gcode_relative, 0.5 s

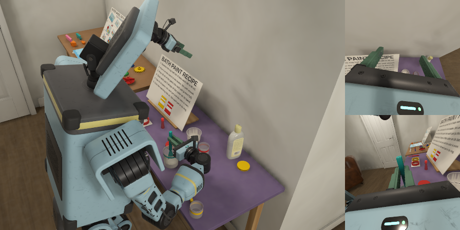R 362 102 167, -18 98 0, 98 18 0, 13. L 553 310 487, 80 -16 -58, -20 -98 0, 98. Base. Camera -165 -832 1127, 39 69 -61, 87 -49 0

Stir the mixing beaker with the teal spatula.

T1 G91 G1 X-20.1 Y-5.1 Z0.7 A0.0 B0.0 C0.0 S0.0
